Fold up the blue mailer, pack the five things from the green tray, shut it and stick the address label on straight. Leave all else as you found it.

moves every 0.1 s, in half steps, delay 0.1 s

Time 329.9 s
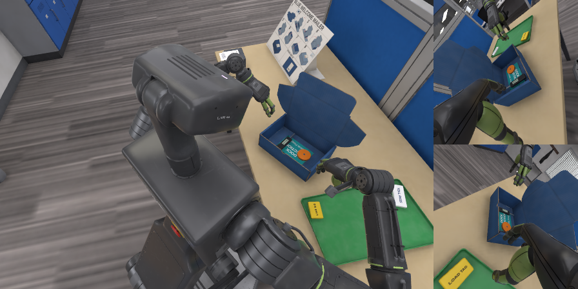C554 R580692339505600503481498598066t515506625i524588626m506587626r490540566l478539560e575661242 L530684430513599512422503563096t515512623i523394624m506394625r490460566l478461560e439664427

R471558426495530507500
R466564433495528507500
R475542459495518505500
R490514487498506502500
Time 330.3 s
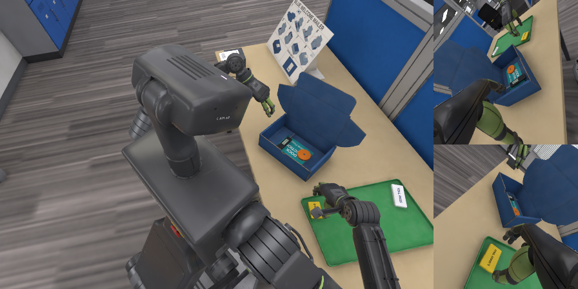C554 R574704326500600499500501600066t515506625i524588626m506587626r490540566l478539560e568654227 L530684430513599512422502563096t515512623i523394624m506394625r490460566l478461560e439664427

hold
hold
hold
hold
hold
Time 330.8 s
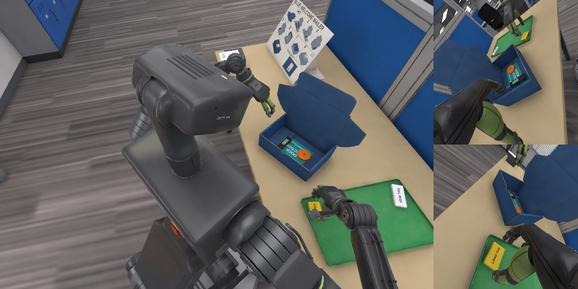C554 R574704326500600499500501600066t515506625i524588626m506587626r490540566l478539560e568654227 L530684430513599512422502563096t515512623i523394624m506394625r490460566l478461560e439664427

R496498500
hold
hold
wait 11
R503530504
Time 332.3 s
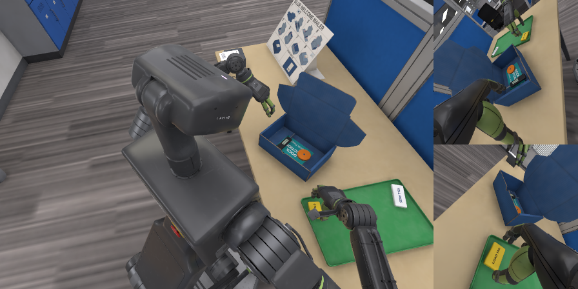C554 R574704326500600499500501600066t515506625i524588626m506587626r490540566l478539560e568654227 L530684430513599512422502563096t515512623i523394624m506394625r490460566l478461560e439664427

R509560509
R505560507502500500500
R502540502
R498520498
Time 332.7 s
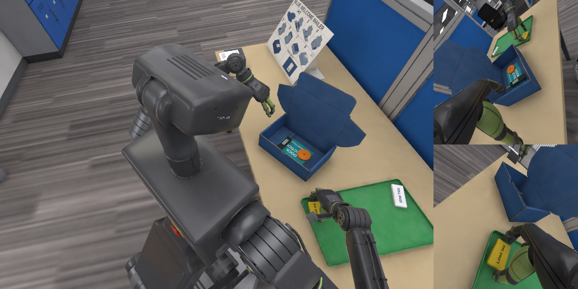C554 R575716327500600500501500600066t515506625i524588626m506587626r490540566l478539560e566661229 L530684430512599512422502563096t515512623i523394624m506394625r490460566l478461560e439664427

hold
Rm500502500
hold
Rm501502500
hold
Rt500503500i500496500m500495501
